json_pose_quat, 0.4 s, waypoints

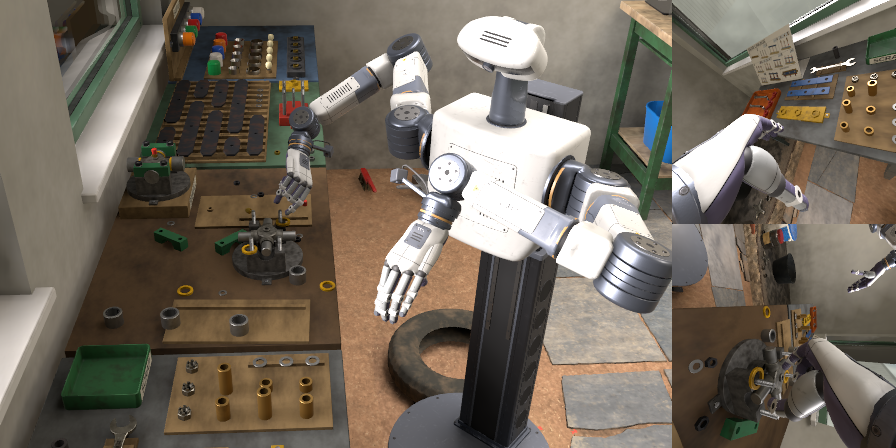R 184 -519 125, 60 -22 -77, 34 94 0, 31, tips 15 15 125, 15 78 125, 6 43 74, -10 40 66, -22 39 60. L 476 73 302, 0 0 -100, -100 0 0, 96, tips 15 12 123, 21 -106 124, 4 -106 125, -13 -107 122, -28 -104 102. Base. Camera 1330 675 1085, -64 -56 -52, -67 75 1
{"right": {"position": [0.184, -0.519, 0.125], "rotation": [0.336, 0.164, 0.925, -0.060], "gripper": 0.031, "thumb": [0.015, 0.015, 0.125], "index": [0.015, 0.078, 0.125], "middle": [0.006, 0.043, 0.074], "ring": [-0.010, 0.040, 0.066], "little": [-0.022, 0.039, 0.060]}, "left": {"position": [0.476, 0.073, 0.302], "rotation": [0.000, 0.707, -0.707, 0.000], "gripper": 0.096, "thumb": [0.015, 0.012, 0.123], "index": [0.021, -0.106, 0.124], "middle": [0.004, -0.106, 0.125], "ring": [-0.013, -0.107, 0.122], "little": [-0.028, -0.104, 0.102]}, "base": [0.000, 0.000, 0.000]}

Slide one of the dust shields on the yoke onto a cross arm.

{"right": {"position": [0.183, -0.520, 0.082], "index": [0.015, 0.079, 0.125], "little": [-0.021, 0.039, 0.060]}}
